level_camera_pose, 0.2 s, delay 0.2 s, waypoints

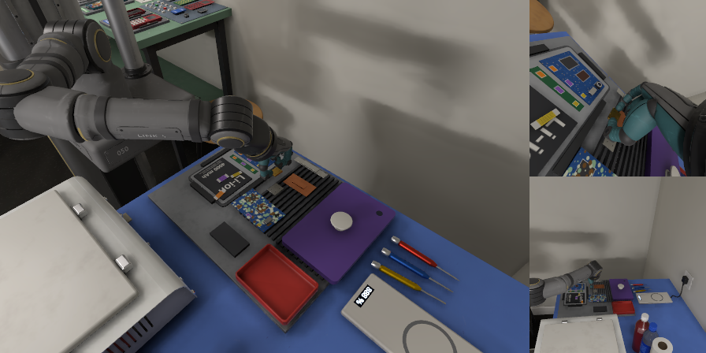R 9 466 469, 0 100 0, 72 0 69, 9, tips 15 23 91, 15 53 92, 6 37 55. Base. Camera 501, -2 71 70, 100 3 0
R502616367500600500572500569009t500500500i500500500m500500500 B500500500

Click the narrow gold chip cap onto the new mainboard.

R494617387500600500570500571000t501514493i503487493m500501499
